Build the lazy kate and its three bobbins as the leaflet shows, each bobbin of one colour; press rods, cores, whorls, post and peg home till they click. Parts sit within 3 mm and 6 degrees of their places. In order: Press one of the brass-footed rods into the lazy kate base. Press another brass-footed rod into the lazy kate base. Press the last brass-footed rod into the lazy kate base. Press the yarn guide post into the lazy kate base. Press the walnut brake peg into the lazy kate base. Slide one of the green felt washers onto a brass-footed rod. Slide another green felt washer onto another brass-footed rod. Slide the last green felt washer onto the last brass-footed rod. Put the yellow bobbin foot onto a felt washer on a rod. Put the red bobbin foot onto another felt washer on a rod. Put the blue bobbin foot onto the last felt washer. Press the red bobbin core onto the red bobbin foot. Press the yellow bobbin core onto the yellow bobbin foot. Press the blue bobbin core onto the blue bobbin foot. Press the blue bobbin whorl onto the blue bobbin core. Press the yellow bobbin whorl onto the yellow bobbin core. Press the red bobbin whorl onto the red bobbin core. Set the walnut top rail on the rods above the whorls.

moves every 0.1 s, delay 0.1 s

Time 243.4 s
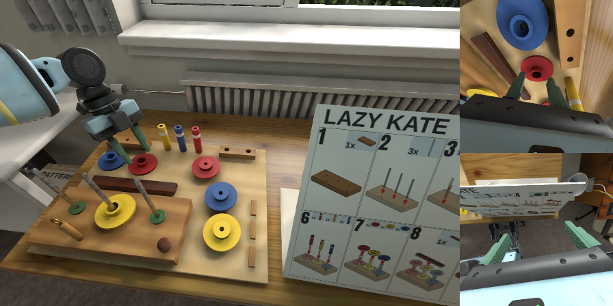C547 R600519276500600499600500506110e636502220 L439592336528595483558498582044e388536278 E497546

L500513500
L500511500
L500507500
hold
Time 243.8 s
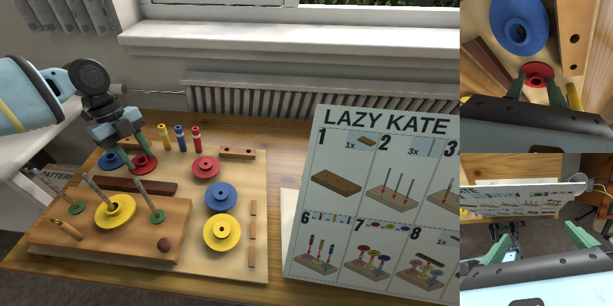C547 R600519276500600499600500506110e636502220 L439597336528595482558498582044e388538278 E497546

hold
L500500500500501500478
hold
hold
hold
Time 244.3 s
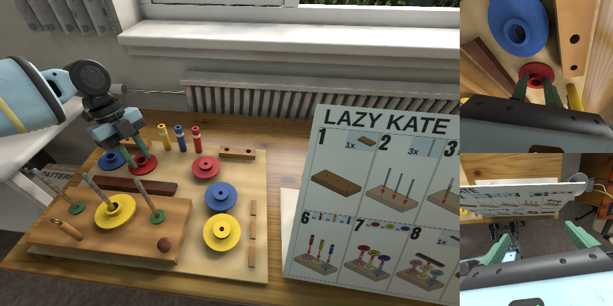C547 R600519276500600499600500506110e636502220 L439597336527595482559498581030e389539278 E497546

L500495499
L499486498500501500492
L496474493500503500500
L492463485500506500500e488481489
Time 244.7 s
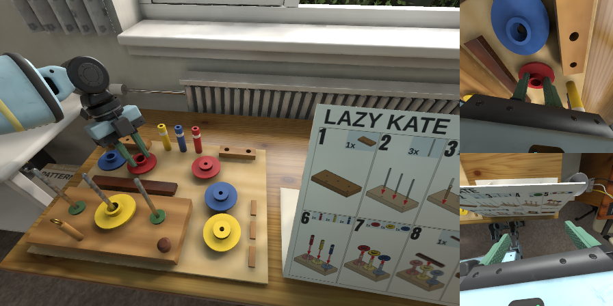C547 R600519276500600499600500506110e636502220 L439594336527595482559498581029e388538278 E497546

L488457479500507500500e485477486
L486455475499506501500
L486456474499506500500
L485457473499507500500
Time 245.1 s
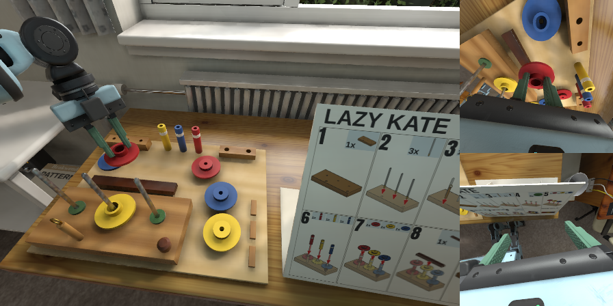C547 R600519276500600499600500506110e636502220 L435577327525595480566498575029e382529272 E497546

L485458472499507500500
L484459470500507500500
L482462468500508500500e485485478
L481465465499509500500
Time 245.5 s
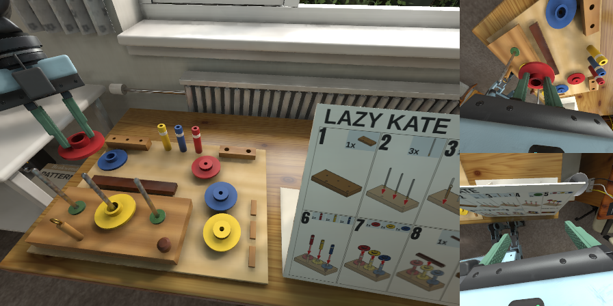C547 R600519276500600499600500506110e636502220 L428558315523595478573498568029e375523263 E497546

L482481468499509500500
L486505475499508500500
L492517485499505500500
L497514494
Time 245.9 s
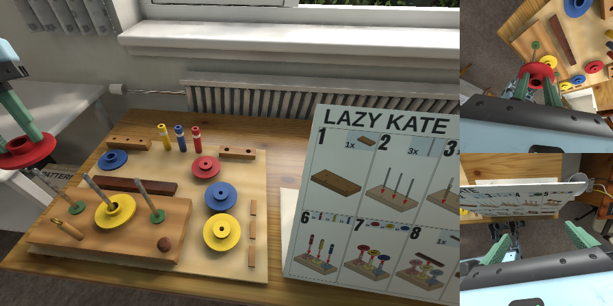C547 R600519276500600499600500506110e636502220 L421551301520595475581498558029e369522254 E497546

L499507499500501500500
hold
hold
hold
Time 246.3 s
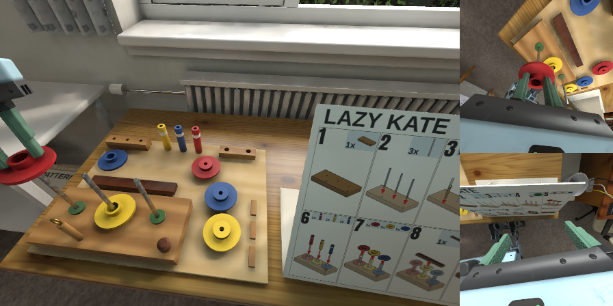C547 R600519276500600499600500506110e636502220 L420555300519595474583499556029e367524253 E497546

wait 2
L501503500
L501507500499500500500
L500508500
L500508500
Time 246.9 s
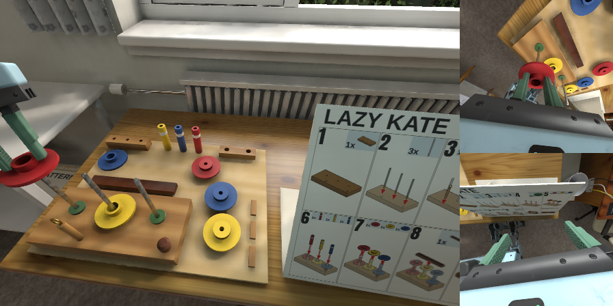C547 R600519276500600499600500506110e636502220 L420557300519595474583499556029e367524253 E497546

L500512500
L500518500
L500527500
L499535500e497510498
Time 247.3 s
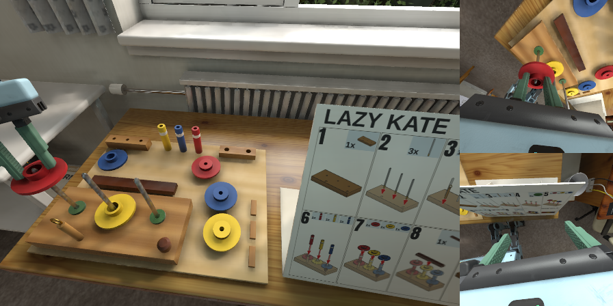C547 R600519276500600499600500506110e636502220 L420564300519595473583499556029e367526253 E497546

L499539500e496511497
L500539500e498512499
L500535500
L500529500
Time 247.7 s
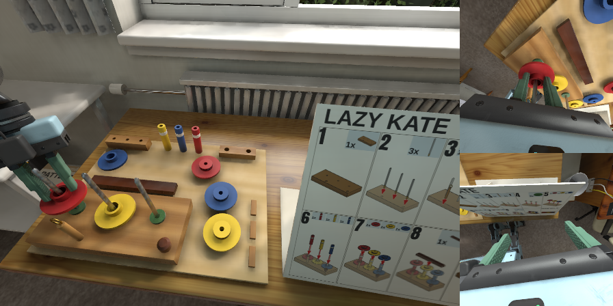C547 R600519276500600499600500506110e636502220 L420580300519594473583499556029e365532252 E497546

L500520500
L500512500
L500505500
hold
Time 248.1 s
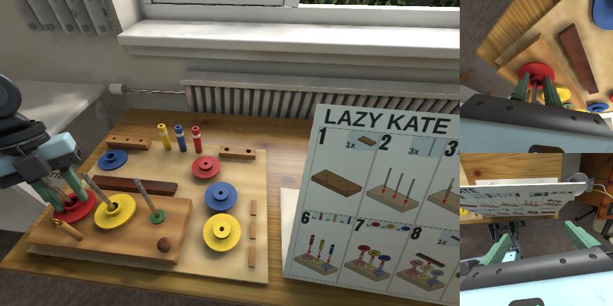C547 R600519276500600499600500506110e636502220 L420588300519594473583499556029e365535252 E497546

hold
L500501500500500500515
hold
hold
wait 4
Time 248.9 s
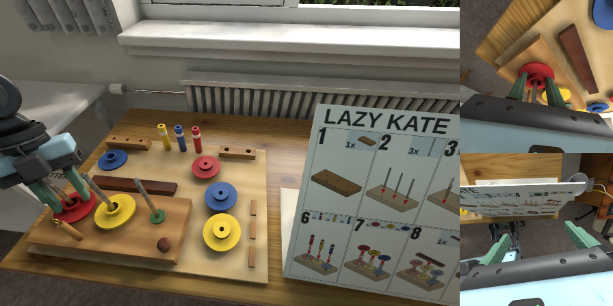C547 R600519276500600499600500506110e636502220 L420588300519594473583499556044e365535252 E497546

hold
L500497502
L499491507500502500500
L498488519500506500500
L497491534500509500500
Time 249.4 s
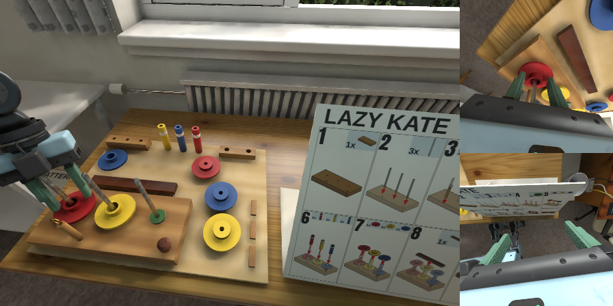C547 R600519276500600499600500506110e636502220 L420586301519595473583499555044e365535253 E497546

L498496545500510500500e527494535
L499501549500511500500
L499505550501511501500
L499510549501511501500
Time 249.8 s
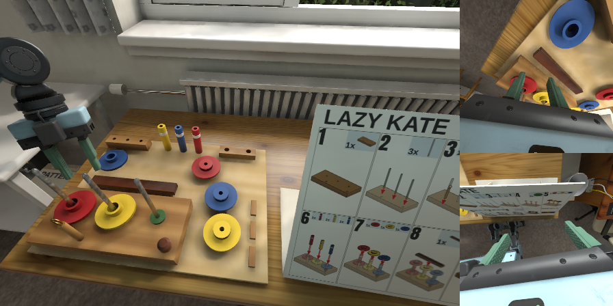C547 R600519276500600499600500506110e636502220 L419584319515594471591499542044e376533266 E497546

L500512543501510500500
L500515533500509500500
L500514521501507500500
L500510510
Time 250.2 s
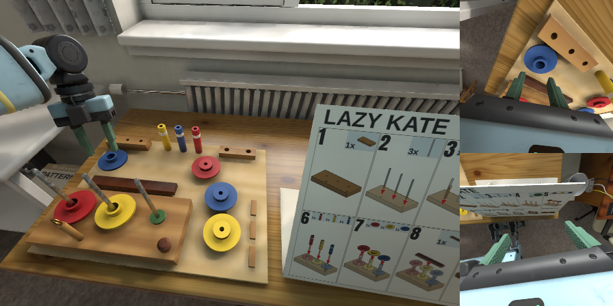C547 R600519276500600499600500506110e636502220 L418589338510594469596499528044e392536280 E497546

L499505504501501501500
L499502501
L500501500
hold
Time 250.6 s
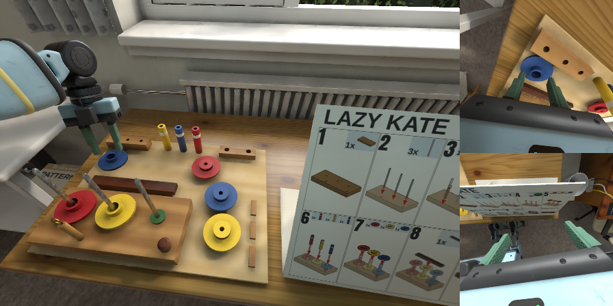C547 R600519276500600499600500506110e636502220 L418592340509595469597499525044e395538282 E497546

hold
hold
L500506500
L499511500500501500500
L499512500e500502500
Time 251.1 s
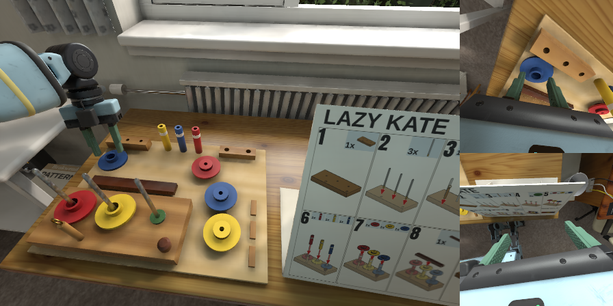C547 R600519276500600499600500506110e636502220 L418594340508595469597499525044e395538282 E497546

L500510500
L500506500
hold
L500500500
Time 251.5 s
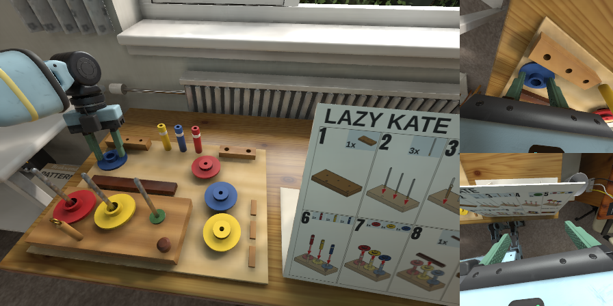C547 R600519276500600499600500506110e636502220 L418597340508595469597499524044e395539282 E497546

hold
L500500500500500500478
hold
hold
hold
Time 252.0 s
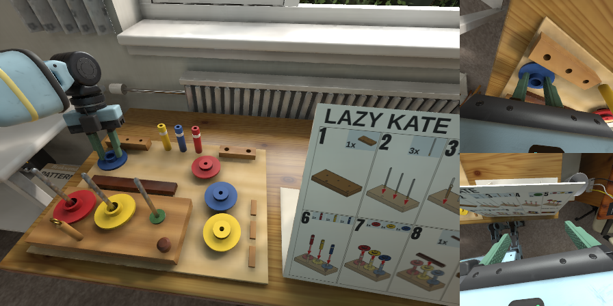C547 R600519276500600499600500506110e636502220 L418597340508595469597499524029e395539282 E497546

L500498500
L502491498500500500493
L505481496
L511470489
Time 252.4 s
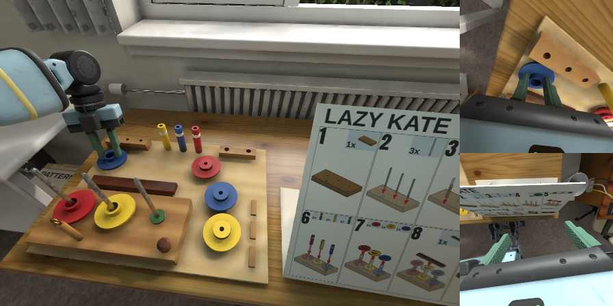C547 R600519276500600499600500506110e636502220 L418595340508595469597499524029e395538282 E497546

L518462480
L524460475e487480489
L526462473e491478491
L528464472
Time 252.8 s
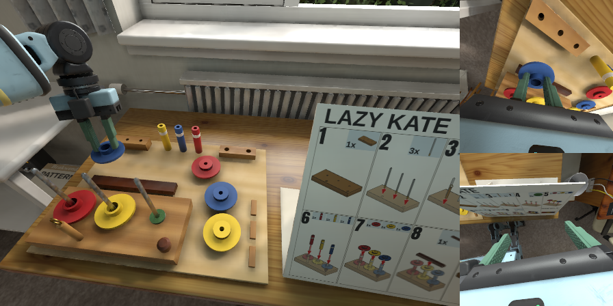C547 R600519276500600499600500506110e636502220 L426580332508595470597500524029e390531278 E497546

L529466471
L530467470
L530468469
L532470468
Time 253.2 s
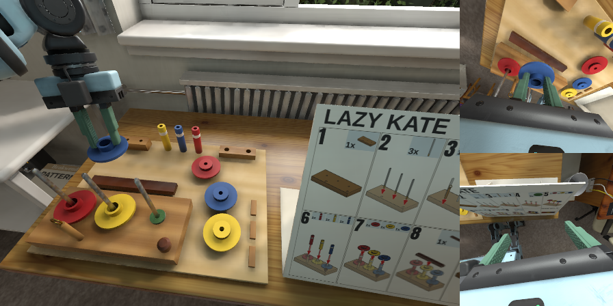C547 R600519276500600499600500506110e636502220 L438566320508595470597500524029e388524275 E497546

L533472468
L534475467500500500500e506482498
L534481466e508482499
L529495470
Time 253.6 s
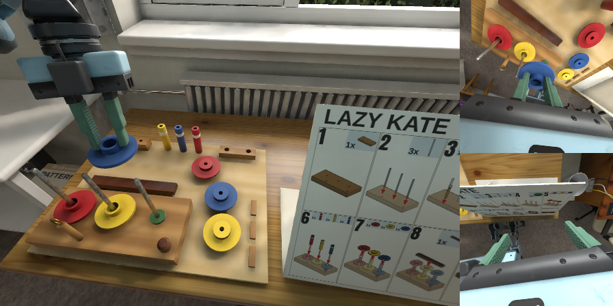C547 R600519276500600499600500506110e636502220 L453553305508595470597500524029e389517274 E497546

L523507477
L513511488
L505508496
L501505500
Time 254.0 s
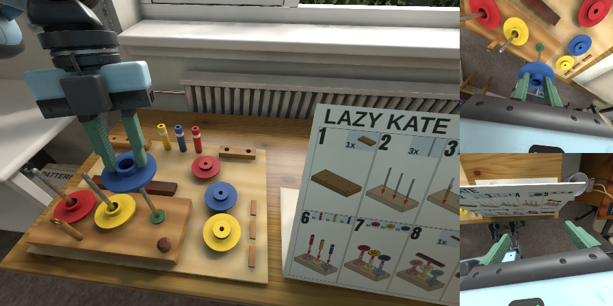C547 R600519276500600499600500506110e636502220 L462554295508595470597500524029e391515275 E497546

L500502500
hold
hold
hold
L499503500
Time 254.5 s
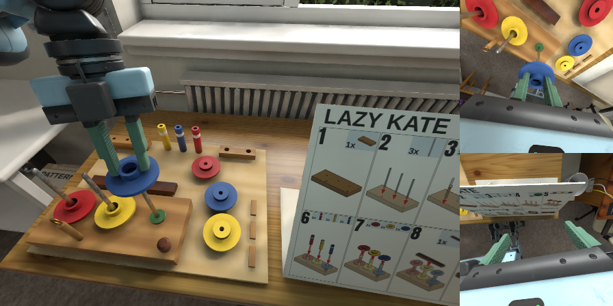C547 R600519276500600499600500506110e636502220 L463555295508595469597499525029e391516275 E497546

L500506500499500499500
L500507500
L500508500
L500513500
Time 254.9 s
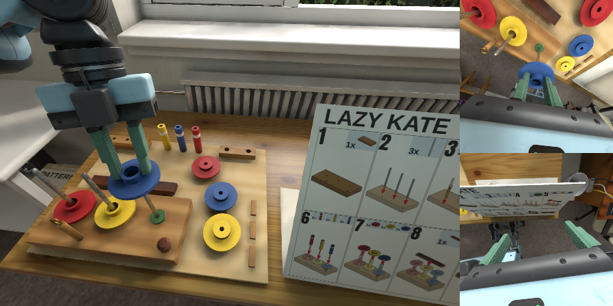C547 R600519276500600499600500506110e636502220 L463558295509595469597499524029e391517275 E497546

L500519500
L500527500
L500534500e497514502
L500538500e497514502
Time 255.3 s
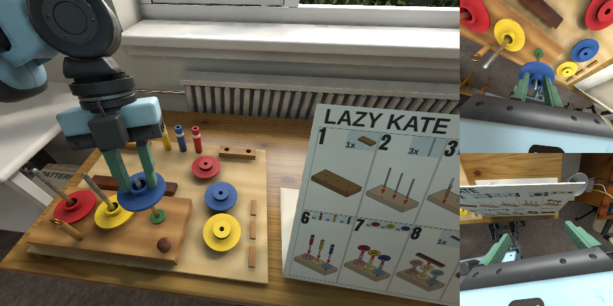C547 R600519276500600499600500506110e636502220 L463568295509594469597499524029e390521276 E497546

L500539500
L500535500
L500529500
L500520500
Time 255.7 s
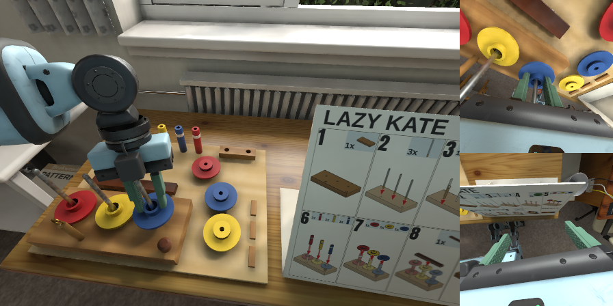C547 R600520276500600499600500506110e636502220 L463584296509594468597499525029e389529277 E497546

L500511500
L500505500
hold
hold
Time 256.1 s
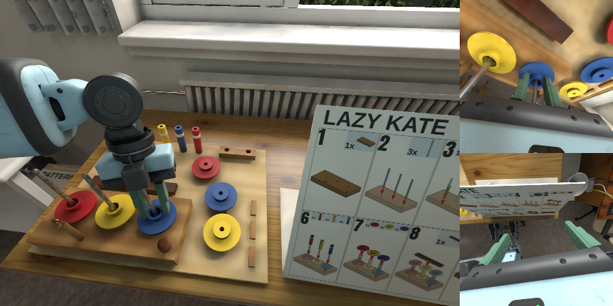C547 R600520276500600499600500506110e636502220 L463589296509595469597499524029e389532278 E497546

L500500500500500500515
L500500500500500500511
hold
hold
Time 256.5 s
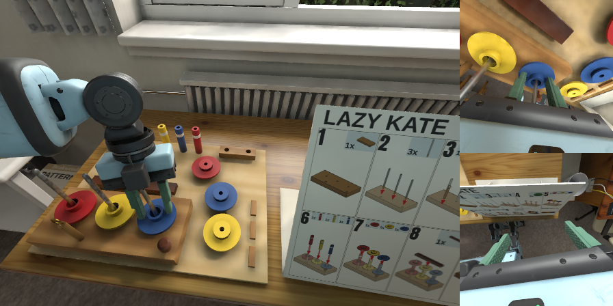C547 R600520276500600499600500506110e636502220 L463589296509594469597499525040e389532278 E497546

L500497502501499501500
L501490507502496501500
L504483519504493501500
L508480534506490502500e513484506
L511481545507488503500e521483510
